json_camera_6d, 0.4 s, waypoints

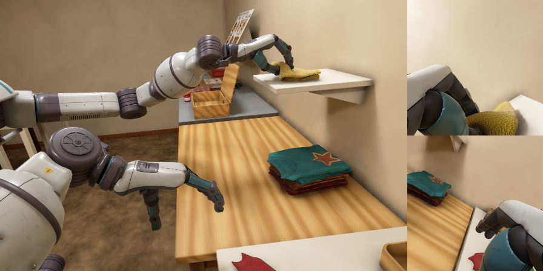R -39 166 521, 37 82 44, 92 -38 -8, 119, tips 21 -14 152, 30 130 153, 6 131 154. L 267 -222 778, 79 54 28, -61 74 27, 7, tips 19 -40 154, 28 -67 154, 6 -68 154. Base. Camera 493, -7 -91 -40
{"right": {"position": [-0.039, 0.166, 0.521], "rotation": [-0.098, -0.434, 0.896, 0.922, -0.378, -0.082], "gripper": 0.119, "thumb": [0.021, -0.014, 0.152], "index": [0.030, 0.130, 0.153], "middle": [0.006, 0.131, 0.154]}, "left": {"position": [0.267, -0.222, 0.778], "rotation": [0.065, 0.389, -0.919, -0.609, 0.745, 0.272], "gripper": 0.007, "thumb": [0.019, -0.040, 0.154], "index": [0.028, -0.067, 0.154], "middle": [0.006, -0.068, 0.154]}, "base": [0.000, 0.000, 0.000]}

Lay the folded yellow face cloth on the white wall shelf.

{"right": {"position": [-0.039, 0.167, 0.521], "rotation": [-0.097, -0.441, 0.892, 0.924, -0.372, -0.083], "gripper": 0.119, "thumb": [0.021, -0.014, 0.152], "index": [0.030, 0.130, 0.153], "middle": [0.006, 0.131, 0.154]}, "left": {"position": [0.277, -0.222, 0.779], "rotation": [0.060, 0.387, -0.920, -0.670, 0.699, 0.250], "gripper": 0.000, "thumb": [0.024, -0.068, 0.143], "index": [0.029, -0.051, 0.147], "middle": [0.007, -0.060, 0.150]}, "base": [0.001, 0.001, 0.000]}
